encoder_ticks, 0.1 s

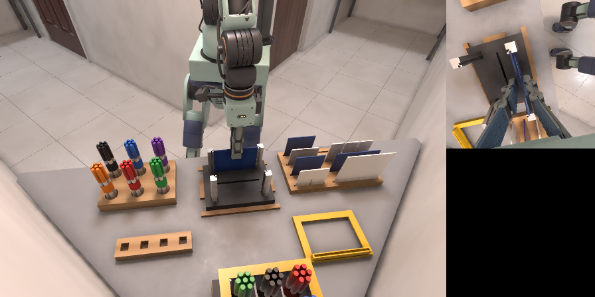R joints -2 22 13 123 -8 36 -84, 414 89 116, 0 0 -100, -97 -25 0, 13. Torso joints 362. Base. Camera 886 119 625, -68 -9 -73, -13 99 0
2027,2294,2194,3451,1957,2455,1091,13,362,0,0,2048

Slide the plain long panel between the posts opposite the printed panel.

2031,2280,2198,3448,1962,2470,1086,13,362,0,0,2048
